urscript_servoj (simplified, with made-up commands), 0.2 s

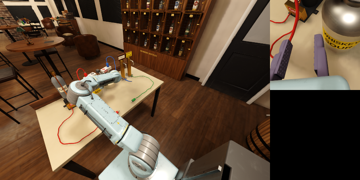R joints -17 64 -72 99 80 125 13, 683 -105 971, 70 57 -43, 66 -75 8, 39. Torso joints 473. Base. Camera -2 124 1468, 52 -54 -67, -72 -70 0
servoj([-0.2933, 1.1232, -1.2529, 1.7243, 1.4009, 2.1777, 0.2302])
rq_move(116)
set_torso([0.473])
set_base([0.000, 0.000, 0.0000])

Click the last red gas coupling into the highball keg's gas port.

servoj([-0.3062, 1.0884, -1.2582, 1.7535, 1.1581, 2.1272, 0.1200])
